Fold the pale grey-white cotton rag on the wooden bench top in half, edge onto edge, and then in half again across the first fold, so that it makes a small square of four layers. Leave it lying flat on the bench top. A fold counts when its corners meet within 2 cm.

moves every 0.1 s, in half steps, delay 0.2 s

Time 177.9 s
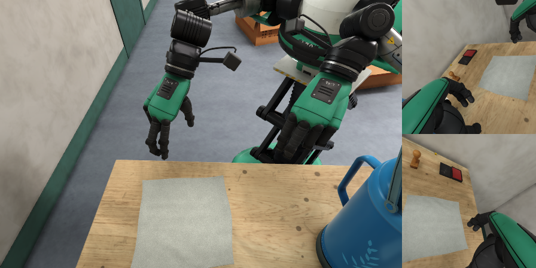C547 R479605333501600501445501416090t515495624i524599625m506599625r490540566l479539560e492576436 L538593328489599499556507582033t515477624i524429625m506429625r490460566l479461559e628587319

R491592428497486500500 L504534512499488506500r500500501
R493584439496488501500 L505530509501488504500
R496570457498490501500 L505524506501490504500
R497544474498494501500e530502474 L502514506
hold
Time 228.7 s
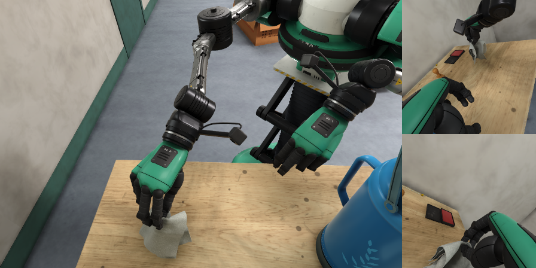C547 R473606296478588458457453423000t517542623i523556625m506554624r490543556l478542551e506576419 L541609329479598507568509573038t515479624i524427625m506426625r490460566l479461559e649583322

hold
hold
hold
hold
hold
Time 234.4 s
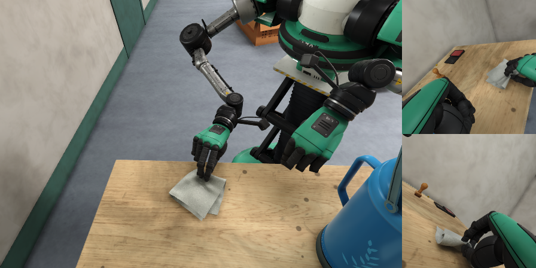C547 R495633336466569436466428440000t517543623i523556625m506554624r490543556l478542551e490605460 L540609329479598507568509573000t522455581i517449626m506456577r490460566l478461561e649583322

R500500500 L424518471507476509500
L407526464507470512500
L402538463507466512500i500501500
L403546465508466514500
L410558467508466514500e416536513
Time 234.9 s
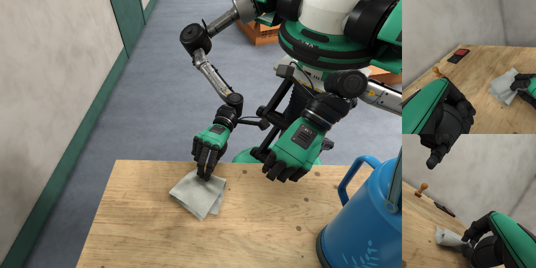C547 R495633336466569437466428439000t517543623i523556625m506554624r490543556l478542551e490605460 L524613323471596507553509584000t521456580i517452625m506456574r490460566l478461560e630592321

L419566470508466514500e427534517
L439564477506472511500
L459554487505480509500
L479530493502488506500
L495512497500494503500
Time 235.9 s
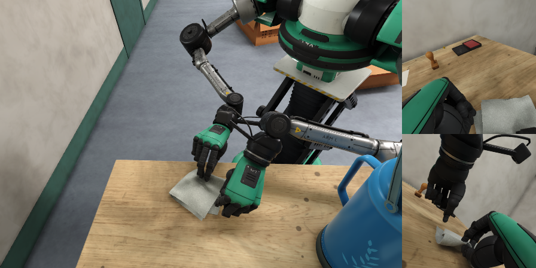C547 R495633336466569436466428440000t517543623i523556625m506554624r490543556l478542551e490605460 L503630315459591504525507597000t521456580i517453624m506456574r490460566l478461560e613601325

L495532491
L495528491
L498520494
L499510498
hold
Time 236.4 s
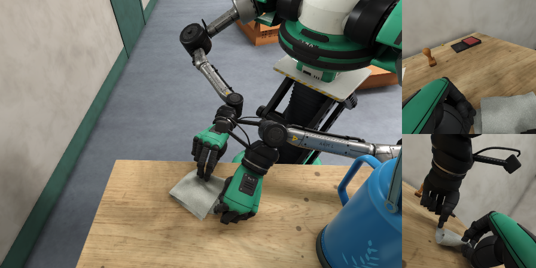C547 R495633336466569437466428440000t517543623i523556625m506554624r490543556l478542551e490605460 L502637313459591504525507597000t521456580i517453624m506456574r490460566l478461560e613603326

L501504502
hold
Li500498501
hold
R500500500
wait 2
L494504499
L486504498i499499500
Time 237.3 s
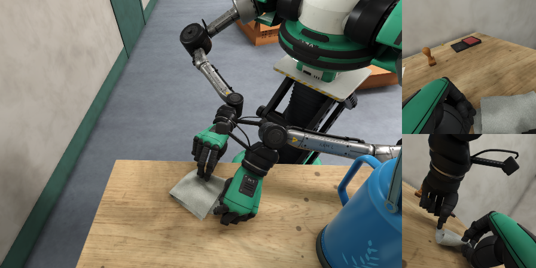C547 R495633336466569436466428440000t517543623i523556625m506554624r490543556l478542551e490605460 L502637313459591504525507597000t521456580i518453624m506456574r490460566l478461560e613604326

L480504501
L480504501i499497501
L487504503
hold
hold
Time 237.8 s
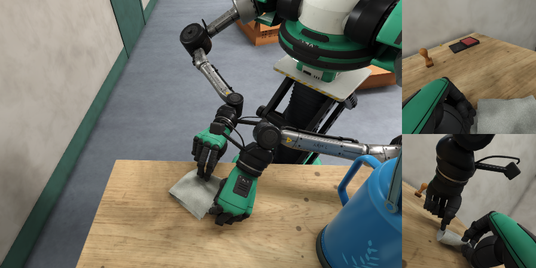C547 R495633336466569436466428440000t517543623i523556625m506554624r490543556l478542551e490605460 L498637313459591504525507597000t521456580i517454624m506456574r490460566l478461560e610604327

hold
R503500508
R507500515
R509500518
R508500517 Li499496501
R506500511
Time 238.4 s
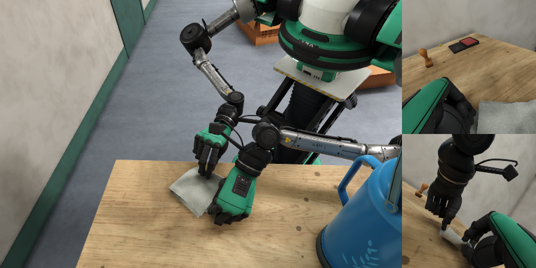C547 R496633338466569436466428440000t517543623i523557625m506554624r490543556l478542551e489605462 L498637313459591504525507597000t521456580i517453624m506456574r490460566l478461560e610604327

Li499497501
L497504500i499495502
hold
Li499496501
Li499496501
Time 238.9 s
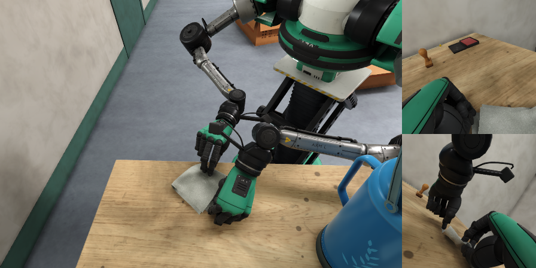C547 R497633340466569436466428440000t517543623i523557625m506554624r490543556l478542551e489606463 L498637313459591504525507597000t521456580i517453624m506456574r490460566l478461560e609604327

L500502500
R499502498 L500502500i499495501
Re498494497 Li499494502
hold
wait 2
L499490498
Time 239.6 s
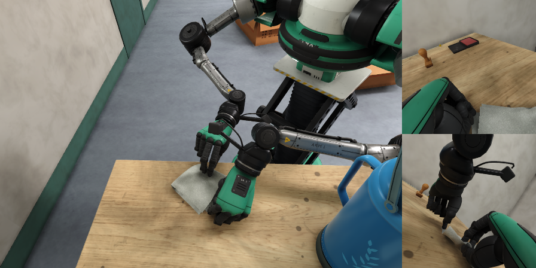C547 R497633339466569436466428440000t517543623i523557625m506554624r490543556l478542551e489605463 L498637313459591504525507597000t521456580i517452625m506456574r490460566l478461560e609604327

L497480500
L486476501
L475482504i500503499
L471494505i501504499
L475502504
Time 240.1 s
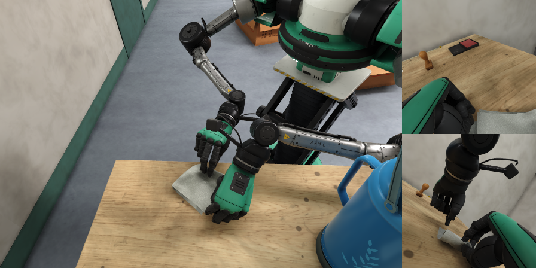C547 R497633339466569437466428440000t517543623i523557625m506554624r490543556l478542551e489605463 L495633314459591504525507597000t521456580i517449625m506456574r490460566l478461560e607603327

L486504501
hold
L500498500
hold
hold
hold
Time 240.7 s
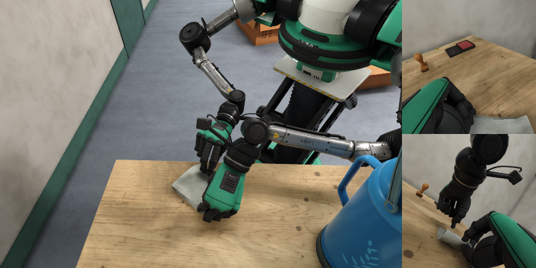C547 R497633339466569436466428440000t517543623i523557625m506554624r490543556l478542551e489605463 L492633314459591504525507597000t521456580i517452625m506456574r490460566l478461560e603603328

L501502502
L505506503
L509512505
L508516507
L504516505
L500510503
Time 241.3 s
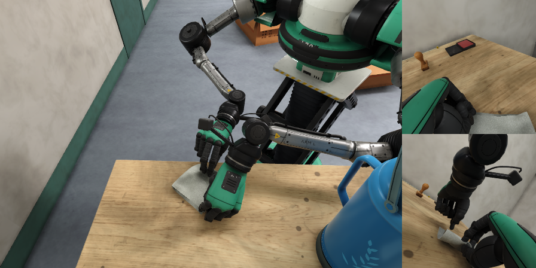C547 R497633339466569436466428440000t517543623i523557625m506554624r490543556l478542551e489605463 L493635315459591504524507597000t521456580i517452625m506456574r490460566l478461560e605604328

L500506500
L500506500
hold
L507506499i499500500
L517506499
L522506498
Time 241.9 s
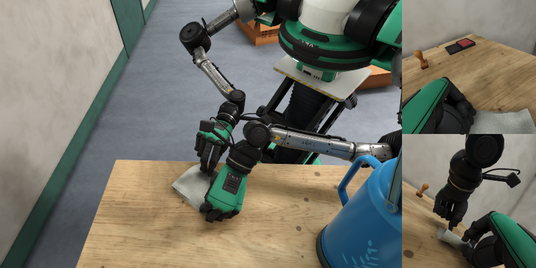C547 R497633339466569436466428440000t517543623i523557625m506554624r490543556l478542551e489605463 L493636315459591504525507597000t521456580i518452625m506456574r490460566l478461560e605604328

L523504497
hold
hold
L502504499
Li499498501
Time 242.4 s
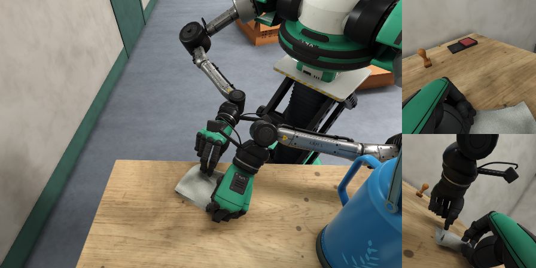C547 R497633339466569436466428440000t517543623i523557625m506554624r490543556l478542551e489605463 L497636315459591504525507597000t521456580i517453624m506456574r490460566l478461560e609605327

hold
L502498499i499497501
L502484499
L512470503497502500500
L533462512493508498500
L559458522489514496500i500501500
R503498500 L581454530485520497500
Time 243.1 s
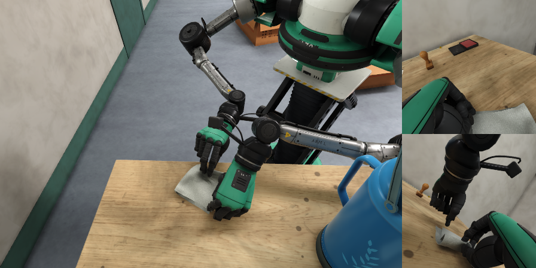C547 R497633339466569436466428440000t517543623i523557625m506554624r490543556l478542551e489605463 L501631316460592502528510596000t521456580i517451625m506456574r490460566l478461560e611603326

R502492499502498499500 L596454536482522497500e595468478
R500480497503496498500 L604462540482522497500
R499456493508490497500 L606470541482524494500
R506434488515484493500 L606478540482524494500
R511414491523480490500e471414495 L598486537483522495500
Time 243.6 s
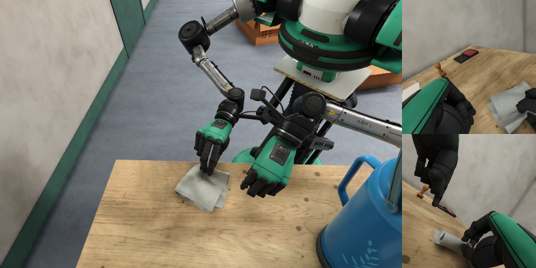C547 R497630339469571437467430437000t517543623i523557625m506554624r490543556l478542551e488602463 L523622324462592496543521587000t521456580i517452625m506456574r490460566l478461560e634596322

R517408502527474489500e470392501 L578492530488516497500
R521414527528470490500 L551498519493510498500
R522430554527470492500 L523500510
R523454574528470493500 L505500503499502498500
R520480583528472493500
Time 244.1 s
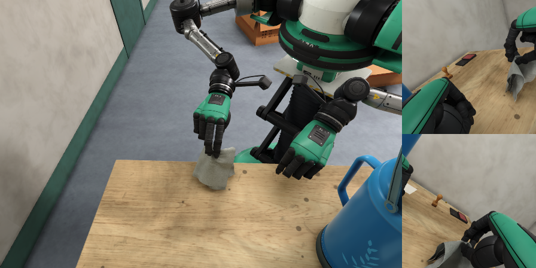C547 R502610342487585449478447418000t517542623i523557625m506554624r490543556l478542551e481579467 L540620330463593492554528579000t521456580i517452625m506456574r490460566l478461560e652588324

R515502577529476495500
R509518559525484496500
R505518535519490498500
R502512516
hold
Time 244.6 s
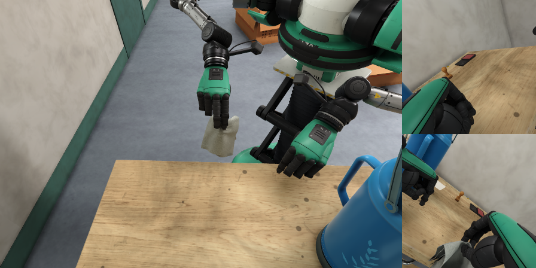C547 R506609359498594466492466406000t517542623i523556625m506554624r490543556l478542551e481568479 L540620330464593492554528579000t521456580i517452625m506456574r490460566l478461560e652588324

R498502501502500499500
hold
hold
hold
hold
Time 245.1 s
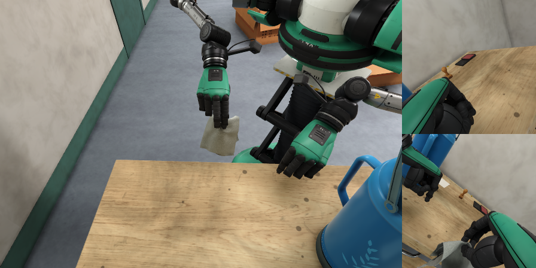C547 R506610360499595467493467406000t517542623i523556625m506554624r490543556l478542551e481568479 L540620330464593492554528579000t521456580i517452625m506456574r490460566l478461560e652588324

hold
hold
hold
hold
hold
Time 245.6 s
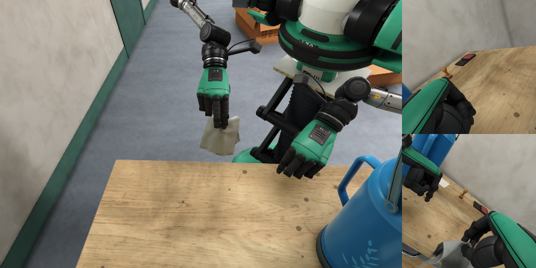C547 R506610360499595467492467406000t517542623i523556625m506554624r490543556l478542551e481568479 L540620330464593492554528579000t521456580i517452625m506456574r490460566l478461560e652588324

hold
hold
hold
hold
hold
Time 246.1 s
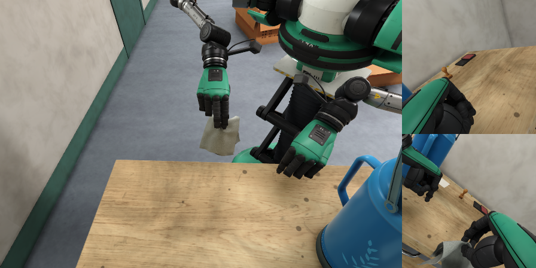C547 R506610360499595467492467406000t517542623i523556625m506554624r490543556l478542551e481568479 L540620330464593492554528579000t521456580i517452625m506456574r490460566l478461560e652588324

R501502502
R501514502
R500528500e501504494
R498538491506500501500e499504483
R497540477510500500500
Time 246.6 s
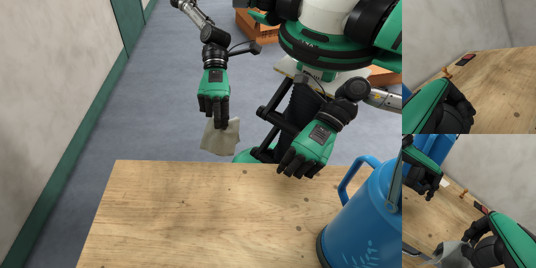C547 R506613360499595468492468406000t517542623i523556625m506554624r490543556l478542551e481569479 L540620330464593492554528579000t521456580i517452625m506456574r490460566l478461560e652588324

R498544453517500499500
R496542431524500498500
R495542414529500498500
R493542408532500498500
R494538403532500498500
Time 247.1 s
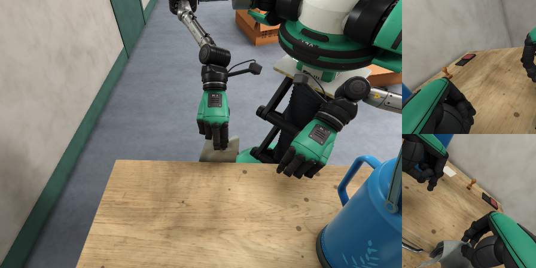C547 R505625346501599486492487401000t517542623i523556625m506554624r490543556l478542551e482568460 L540620330464593492554528579000t521456580i517452625m506456574r490460566l478461560e652588324

R494534403532500498500
R496528411530500499500
R496524421527500499500
R495516430523500500500
R496510437518500501500
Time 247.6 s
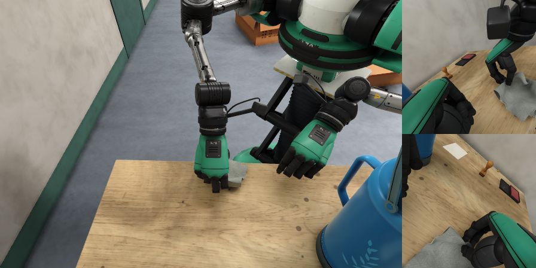C547 R503633325503599513493513401000t517542623i523556625m506554624r490543556l478542551e497572429 L540620330464593492554528579000t521456580i517452625m506456574r490460566l478461560e652588324

R498506453
R501504469
R496502485
R498500494500502500500
R497500500
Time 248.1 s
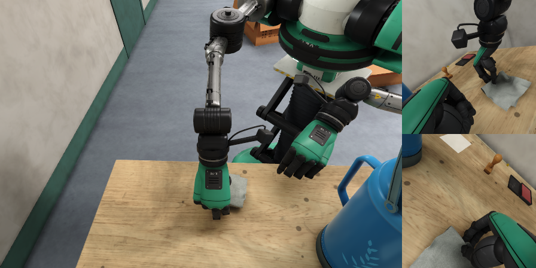C547 R503634316502598519493519402000t517542623i523556625m506554624r490543556l478542551e514576413 L540620330464593492554528579000t521456580i517452625m506456574r490460566l478461560e652588324

R500500500500500500500
hold
hold
L485504504505498506500
L469512507510496513500
L455522511516496520500
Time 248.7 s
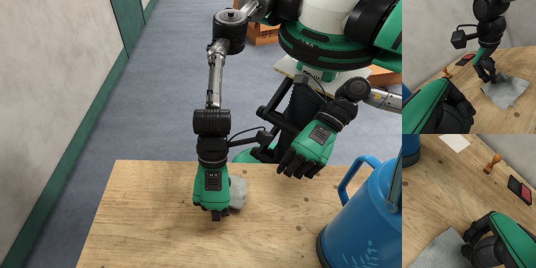C547 R503634316503598519492519402000t517542623i523556625m506554624r490543556l478542551e515576413 L540620330463593492554528579000t521456580i517452625m506456574r490460566l478461560e652588324

L448530511517494525500
L446538512520494528500
L450544511520494528500
L465542507516494523500e486532508
L479534506511494517500e492522506
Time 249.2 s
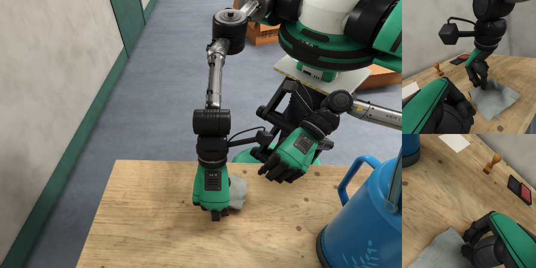C547 R502634316503598519492519402000t517542623i523556625m506554624r490543556l478542551e515576413 L526628333445583504544525586000t521456580i517452625m506456574r490460566l478461560e645598325

L490518503
L497508502502500503500
L500500500
hold
hold
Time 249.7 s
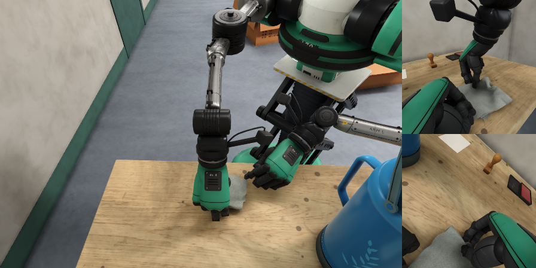C547 R502634316503598519492519402000t517542623i523556625m506554624r490543556l478542551e515576413 L523633334438578507540524588000t521456580i517452625m506456574r490460566l478461560e644601326

L500506500
L500518497498498501500
L500526497
L499524498
L498514501
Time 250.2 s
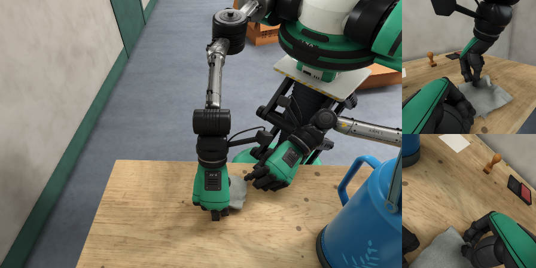C547 R502634316503598519492519402000t517542623i523556625m506554624r490543556l478542551e515576413 L523636333438578506540525588000t521456580i517452625m506456574r490460566l478461560e645602327

L501508502
L501508502i500501500
L500506500
L497504502
L492504506
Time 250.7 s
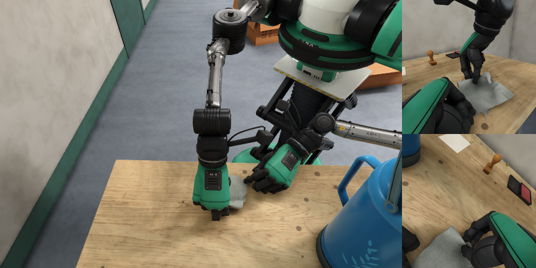C547 R503634316503598519492519402000t517542623i523556625m506554624r490543556l478542551e515576413 L523637334437578506540525588000t521456580i517452625m506456574r490460566l478461560e645603327

L489504512
L486504511
L487504510
hold
R500500500
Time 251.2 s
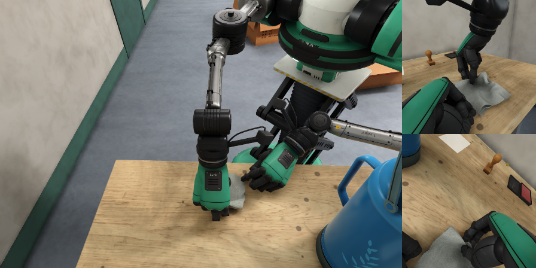C547 R503634316503598519492519402000t517542623i523556625m506554624r490543556l478542551e515576413 L520637335438578506539525588000t521456580i517453624m506456574r490460566l478461560e642605327

Li500499500
hold
Li500498501
R499500498t499504498i499497499m500500499r500499502l500499501
R499500496t499493501i500505500m500508501r500499503l500499503
R499500493t498485502i500510501m501513502r500498508l501497506
R499500493498500501500t498484502i501511501m501512502r500499505l501498507 Li499498501
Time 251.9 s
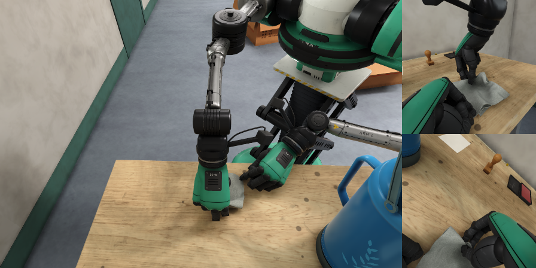C547 R502634316503598519492519402000t517542622i523557625m506555623r490542557l478541551e516576412 L520637335438578506539525588000t521456580i518453624m506456574r490460566l478461560e641605327

R499498493496500501500
R496498495492500499500t500496500i500502500m500502500r500500502 L498504501
R489496493488500497500r500500502
R480496491485500494500r500500502 Li500499500
R468496489481500492500r500500502
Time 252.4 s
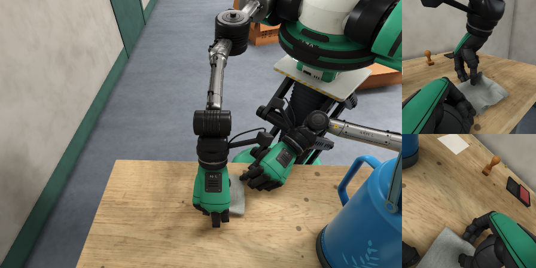C547 R502634314503599516492516402026t515526624i524568626m507567625r490541564l478539559e514576413 L520637336438578506539525588000t521456580i517452624m506456574r490460566l478461560e641605327

R460496491476502489500 L498504501
R455496492472500487500r500499501
R454494491470500485500
R452494487472500487500
R452490487472500487500
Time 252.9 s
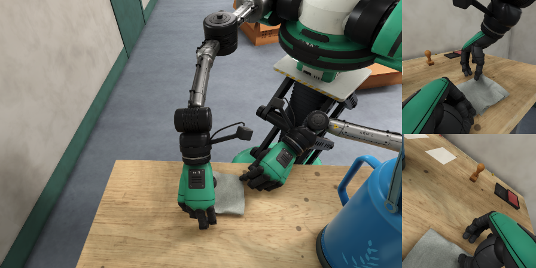C547 R493632311512599494493495400026t515526624i524567626m506567625r490540566l478539559e508581419 L520637336438578506539525588000t521456580i517452624m506456574r490460566l478461560e641605327

R459476494474498487500 Li499500500
R470460504477498487500
R489444522482496487500
R506446536487496487500e435500570 Li500501500
R511464533
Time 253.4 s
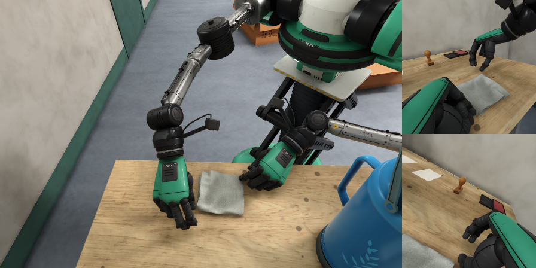C547 R485626309522594475492476403026t515526624i524567626m506567625r490540566l478539559e502584424 L520637336438578506540525588000t521456580i517452624m506456574r490460566l478461560e641605327

hold
R503498500500498497500
hold
Li499500500
hold
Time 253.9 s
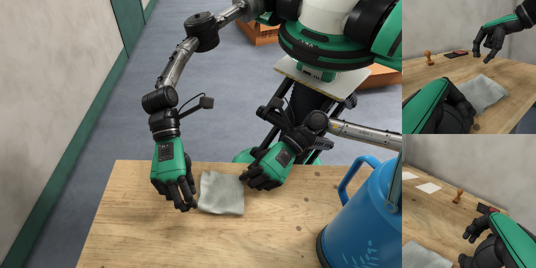C547 R486620314527592472493473404026t515526624i524567626m506567625r490540566l478539559e496584431 L520637336438578506540525588000t521456580i517453624m506456574r490460566l478461560e641605327

Rt504502500i501504500m500501500
Rt528515497i502525500m500512503r500500505l500500502 Li499499500
R500500500t547534485i503546493m500544502r498509535l500499514
Rt546551469i502562477m499563492r494552554l493522540
Rt520558457i501546476m498567475r492596530l483565536 Li499498500
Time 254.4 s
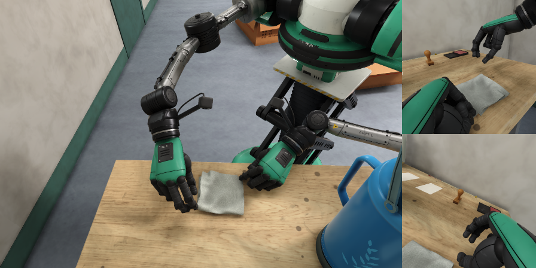C547 R486620314528592472493473404030t533534624i525583626m507575628r490539570l478539561e497584430 L520637336438578506540525588000t521456580i517453624m506456574r490460566l478461560e641605327

Rt494546464m498542476r494588499l479578512
Rt486526480i500509492r499548481l487559486 Li499497501
Rt491509494i500506494m499506493r501513490l497522487
Rt494503499i500505495r500508493l501508492 Li499496501
R506506508498502504500t496502499l501504496
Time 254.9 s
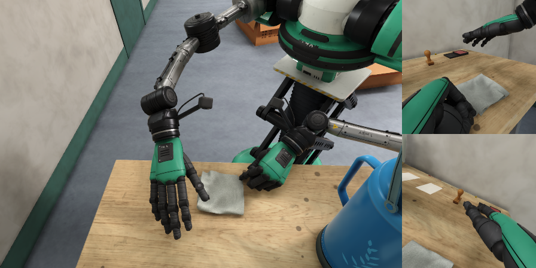C547 R487620314528592472493473404029t560601575i527639601m505651605r482637605l459617591e496584431 L520637336438578506540525588000t521456580i517453624m506456574r490460566l478461560e641605327

R516516520495504509500r500505495
R530532538491506515500 Li499496501
R540544550488508520500
R546554555486508521500
R547558552488506520500 Li499495501
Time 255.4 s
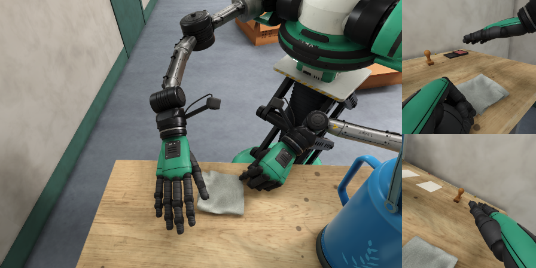C547 R490624318520592467492468406029t555604574i527643597m504653602r483645598l460622585e489585442 L520637336438578506540525588000t521456580i517453624m506456574r490460566l478461560e641605327

R543560545488504520500e491550553 L502504499
R535568541486506521500e508594552 Li499495501
R523572535486508521500 Li498494502
R512562524489508519500 L500504500
R503546510493506513500
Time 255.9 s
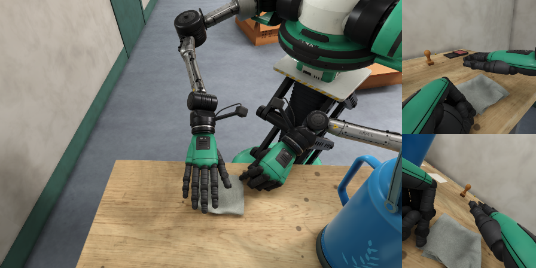C547 R500642331499589455494455411029t555604574i527643597m504653602r483645598l460622585e488599457 L520637336438578506540525588000t521456580i517453624m506456574r490460566l478461560e641605327

R500524503 Li499496501
R497510500
hold
hold
hold
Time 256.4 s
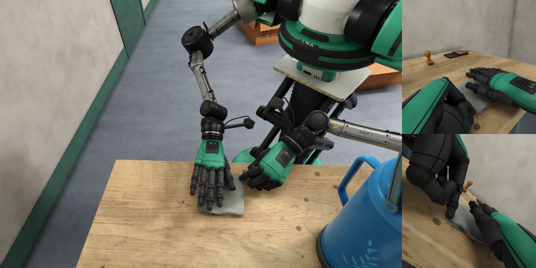C547 R500648332492587452494451413029t555604574i527643597m504653602r483645598l460622585e491607459 L520637336438578506540525588000t521456580i517452625m506456574r490460566l478461560e641605327

R497508500503500500500
R496516501504498499500 Li499497501
R494522502506498498500
R493522501505498496500
R496522501505498496500
R497518500
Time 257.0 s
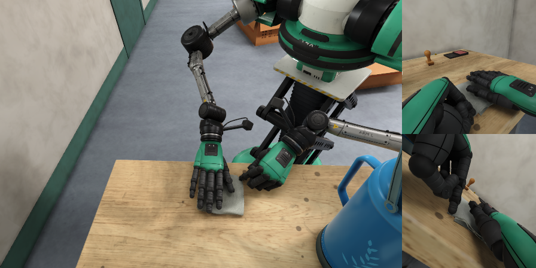C547 R500651333493589454495454411029t555604574i527643597m504653602r483645598l460622585e491606459 L520637336438578506540525588000t521456580i517451625m506456574r490460566l478461560e641605327

R498514501
R498514501r499500500
R498516501 Li499498500
R498518501 Li499499500
R498518501t501499501r499499501
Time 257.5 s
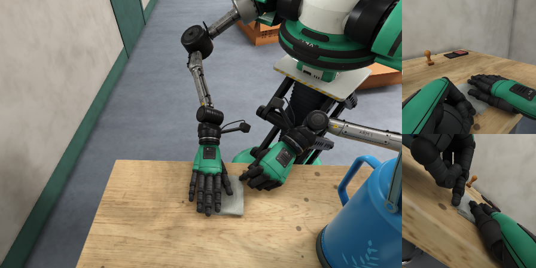C547 R499654333495589455495455411029t555604574i527644596m504653602r483645597l460622585e491606458 L520637336438578506540525588000t521456580i517451625m506456574r490460566l478461560e641605327

R498520501i500499501 Li499496501
hold
Rt501499502
R497520502502502503500 Li500502500
Rt502498502
R496520501i501499502r499499501 Li500503499
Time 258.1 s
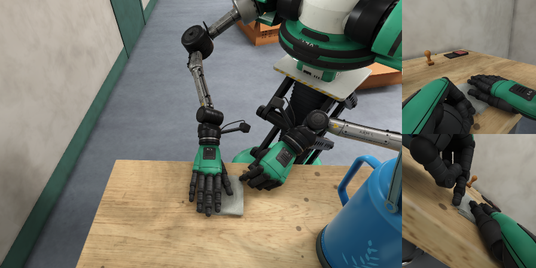C547 R500654333496589455495455411029t555604574i526644596m504653602r482645597l460622585e491606458 L520637336437578506540525588000t521456580i517449625m506456574r490460566l478461560e641605327

R496516501
R497502500 Li500502499
R497484500502500503500r499499501 L500500500i499500500
R496466501504498502500 L500488500i499499500
R491446502506494501500i500499500 L503472500499500496500
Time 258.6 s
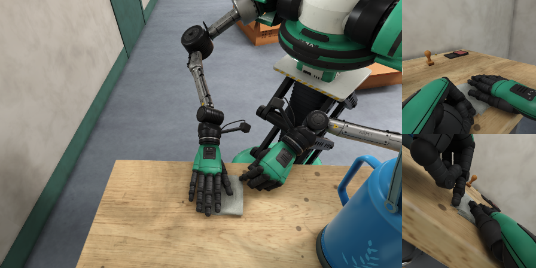C547 R499653333495590456495456410030t556603575i527643598m504653602r482645598l460622585e490606458 L520637336438578506540525588000t521456580i517451625m506456574r490460566l478461560e641605327

R479428506510492500500t499501499i500500499r501501500 L512454498497502490500i500503499
R467420511513490500500 L523444497494506479500i501504499
R453422515513490500500 L542436492490508472500
R443430515513490500500 L552436489489510467500i500499500
R434436520514490499500 L552450489490508472500
